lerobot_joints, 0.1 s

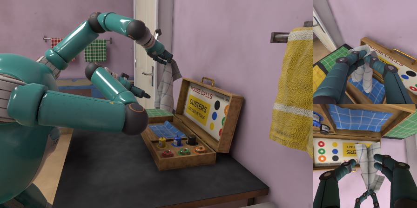R joints 99 23 -56 124 18 -110 -16, 495 90 211, 85 25 -46, -28 96 -1, 42, tips 0 -30 145, 12 29 147, -12 29 146. L joints 158 46 -108 95 -105 96 18, 612 139 356, 68 53 -50, 61 -79 -1, 0, tips 0 8 146, 12 -4 148, -12 -7 146. Torso joints 388. Base. Camera 313 -822 413, 25 94 -25, 97 -25 2
{"right_j1.pos": 99.0, "right_j2.pos": 23.2, "right_j3.pos": -55.6, "right_j4.pos": 124.3, "right_j5.pos": 18.2, "right_j6.pos": -110.2, "right_j7.pos": -16.0, "right_grip.pos": 33, "right_thumb_x.pos": 0.0, "right_thumb_y.pos": -29.8, "right_thumb_z.pos": 145.0, "right_index_x.pos": 11.5, "right_index_y.pos": 28.7, "right_index_z.pos": 146.5, "right_middle_x.pos": -11.5, "right_middle_y.pos": 29.0, "right_middle_z.pos": 146.4, "left_j1.pos": 157.5, "left_j2.pos": 46.5, "left_j3.pos": -108.1, "left_j4.pos": 95.2, "left_j5.pos": -104.6, "left_j6.pos": 96.4, "left_j7.pos": 17.9, "left_grip.pos": 0, "left_thumb_x.pos": 0.0, "left_thumb_y.pos": 8.5, "left_thumb_z.pos": 146.1, "left_index_x.pos": 11.5, "left_index_y.pos": -4.2, "left_index_z.pos": 148.0, "left_middle_x.pos": -11.5, "left_middle_y.pos": -6.5, "left_middle_z.pos": 146.4, "t1.pos": 388.3, "forward.pos": 0.0, "left.pos": 0.0, "turn_left.pos": 0.0}

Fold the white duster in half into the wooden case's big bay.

{"right_j1.pos": 101.8, "right_j2.pos": 18.2, "right_j3.pos": -59.4, "right_j4.pos": 118.3, "right_j5.pos": 15.3, "right_j6.pos": -114.6, "right_j7.pos": -11.0, "right_grip.pos": 34, "right_thumb_x.pos": 0.0, "right_thumb_y.pos": -30.6, "right_thumb_z.pos": 145.0, "right_index_x.pos": 11.5, "right_index_y.pos": 29.5, "right_index_z.pos": 146.4, "right_middle_x.pos": -11.5, "right_middle_y.pos": 28.2, "right_middle_z.pos": 146.3, "left_j1.pos": 157.5, "left_j2.pos": 46.5, "left_j3.pos": -108.1, "left_j4.pos": 95.3, "left_j5.pos": -104.6, "left_j6.pos": 96.3, "left_j7.pos": 17.9, "left_grip.pos": 0, "left_thumb_x.pos": 0.0, "left_thumb_y.pos": 1.1, "left_thumb_z.pos": 142.9, "left_index_x.pos": 11.5, "left_index_y.pos": 4.2, "left_index_z.pos": 144.5, "left_middle_x.pos": -11.5, "left_middle_y.pos": -3.1, "left_middle_z.pos": 145.0, "t1.pos": 388.4, "forward.pos": 0.0, "left.pos": 0.0, "turn_left.pos": 0.0}
